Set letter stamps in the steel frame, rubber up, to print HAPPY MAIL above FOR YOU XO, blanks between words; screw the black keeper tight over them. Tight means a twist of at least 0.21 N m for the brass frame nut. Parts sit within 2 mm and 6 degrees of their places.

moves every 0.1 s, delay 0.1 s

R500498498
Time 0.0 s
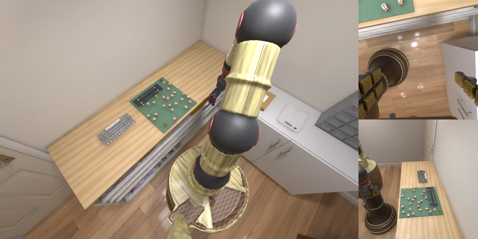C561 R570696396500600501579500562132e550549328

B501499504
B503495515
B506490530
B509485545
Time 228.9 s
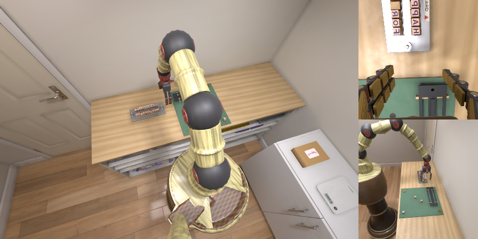C561 R485732426499600501471498596096e507583359

R564498532500501499500
R564498532
R562499531500500499500
R557504527
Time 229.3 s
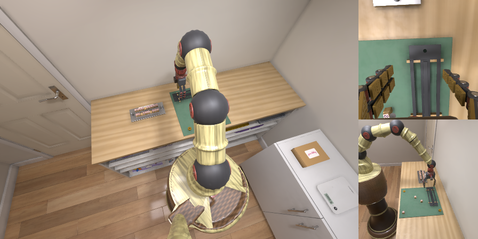C561 R511732439499600501472499596096e522587365

R548509524
R531517515
R514521507
R503519500
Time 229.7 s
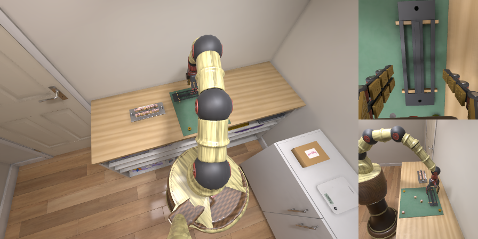C561 R530736448499600500471500596096e532596370

R500512499
R500504499
R500501498
hold
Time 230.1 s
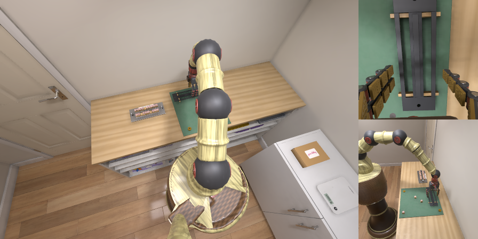C561 R531743449500600500471500596096e533600372

hold
hold
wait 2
R498497498
R498497497
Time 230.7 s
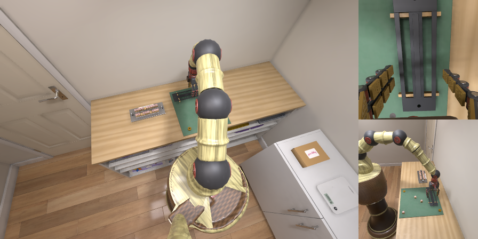C561 R531743449500600501471499596096e532600372

hold
hold
hold
R500500499499501500500
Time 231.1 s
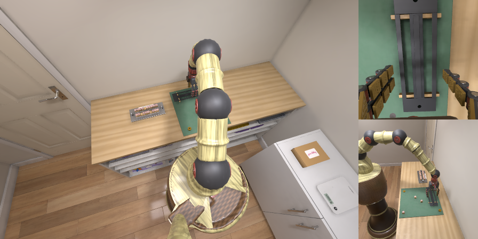C561 R531743448500600501471499596096e532600372

R499502499
R499504498
R499506498
R500507498
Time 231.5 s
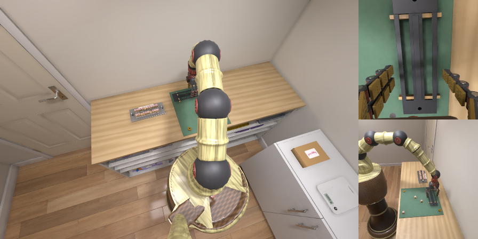C561 R530744448500600499472500596096e532601372

R500508499
R500507499
R500507499500500500478
R500505499
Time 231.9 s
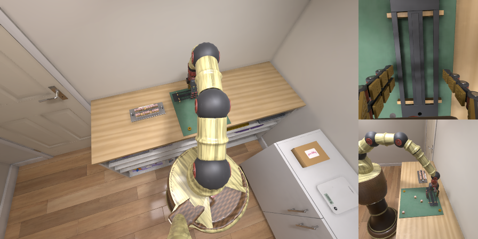C561 R530748448500600499472500596096e532604374

R500502498
R500500498
hold
hold
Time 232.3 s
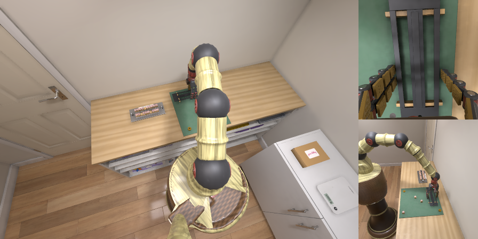C561 R530750448500600499472500596085e532606374

hold
R500488498
R498476498
R492460495501500500490
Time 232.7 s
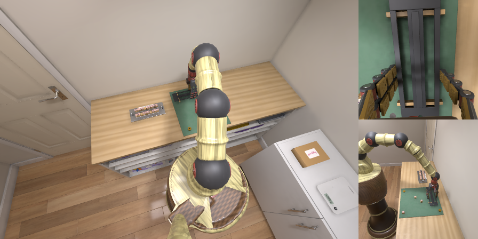C562 R530748448500600499472500596081e532605374

R482453489
R463462480
R445478472
R435493466
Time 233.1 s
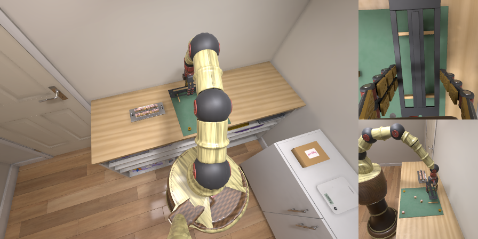C561 R520733444500600501472499596081e527591368

R434496467
R435498466
R435498466
R435497466
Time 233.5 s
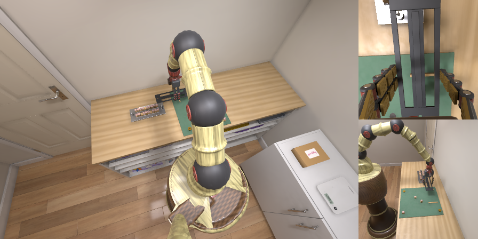C561 R495732431501600500472500596081e514586362

R435498466
R434498466
R435499467
R440501469
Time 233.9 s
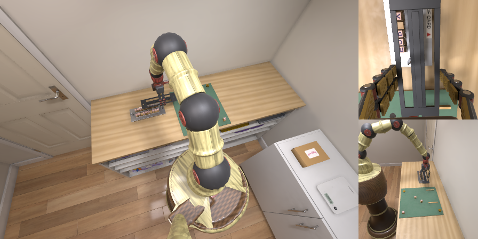C561 R469732418500600500472500596081e499583356

R449504473
R463510480
R476515488
R489515494
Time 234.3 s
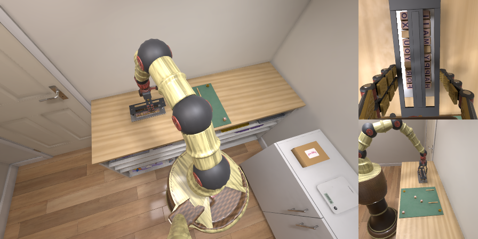C561 R450735409501600500472500596081e488585351

R497511498
hold
R502500500
hold
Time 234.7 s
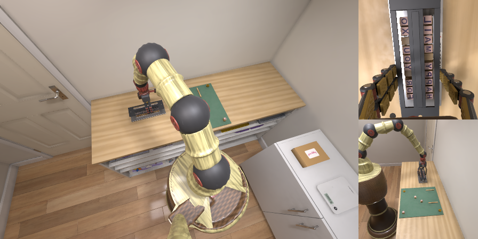C561 R448740408500600500472500596081e485589351

hold
Re494502504
hold
hold
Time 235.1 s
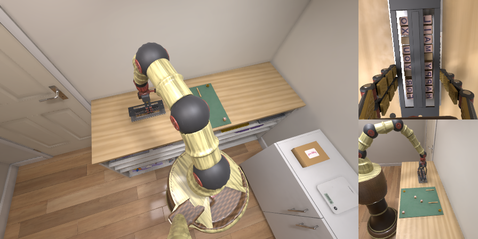C561 R448740408500600500472500596081e485589352

hold
R501498499
hold
R502498499
hold
R502498500
hold
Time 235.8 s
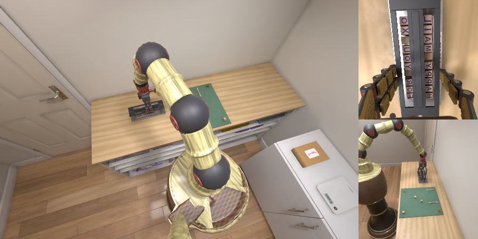C561 R448740408500600500472500596081e485588352

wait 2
R501499499
R501500499501499499500
R501502499
R500503500
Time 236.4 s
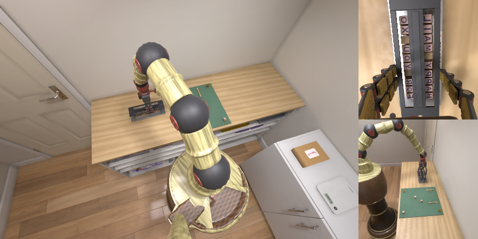C561 R449740408500600500472500596081e484589352

R501504500
R501504500
R501504499
R501505499500500501500
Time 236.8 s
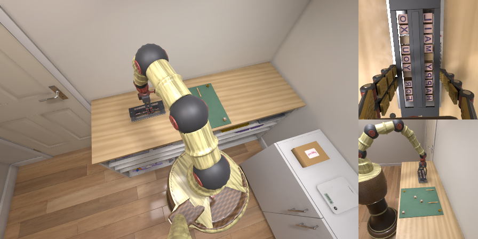C561 R449742408501600501472500596081e484590352

R501505499
R501505500
R501504500
R501504499
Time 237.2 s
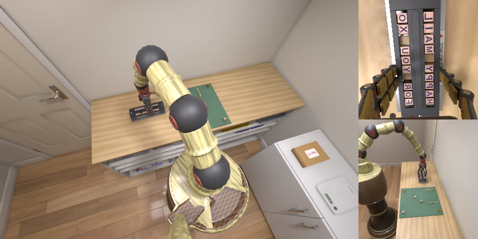C561 R448745408500600500472500596081e483592353

R501502499
R501501499
hold
R501500499500500499511
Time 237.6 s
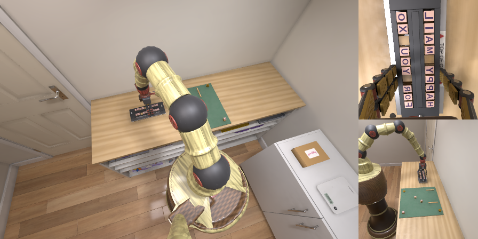C561 R448747408500600500472500596081e483594354

hold
hold
hold
hold
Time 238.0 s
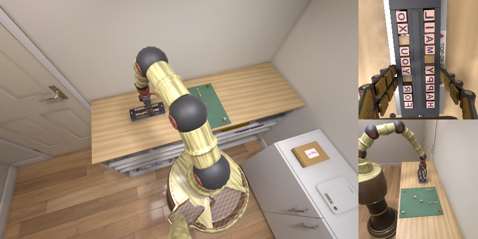C561 R448747408500600500472500596087e483594354

hold
hold
hold
R501489500
R503478499500499500460
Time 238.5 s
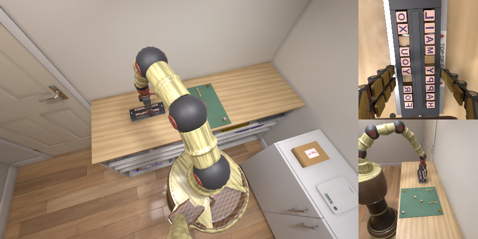C561 R448747408501600500472500596092e483594354

R510465496500496500460
R521462488500492500460
R538470480500489500500
R554483472499487500460
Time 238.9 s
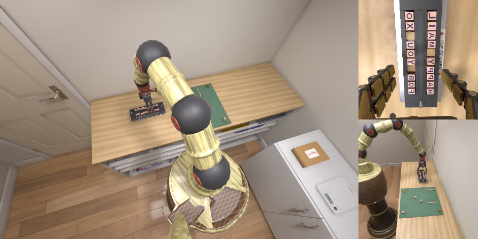C561 R452736406500600501466499594089e487584349

R563494469499486500460
R564497469499484500463
R563499468499483499500
R563499467499483499500
